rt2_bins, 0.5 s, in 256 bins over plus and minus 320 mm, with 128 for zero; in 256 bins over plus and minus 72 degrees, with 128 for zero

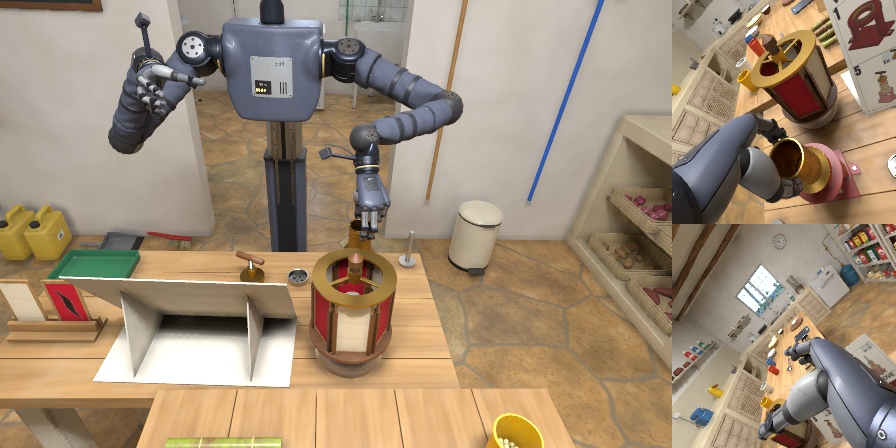R 515 -125 529, 41 91 -9, 91 -41 -2, 96, tips 15 -12 123, 21 106 124, 4 106 125, -13 107 122, -28 104 102. L 526 273 201, 1 -4 -100, -97 -26 0, 52, tips 16 -11 125, 24 -79 126, 6 -77 125, -10 -43 56, -22 -42 51. Camera 1346 200 787, -82 1 -57, -2 100 3

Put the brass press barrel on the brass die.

0 128 128 128 128 128 128 0 128 128 128 128 128 128 128 128 128 128 128 128 128 128 128 128 128 126 128 128 128 157 128 128 128 128 128 128 128 128 128 128 128 128 128 128 128
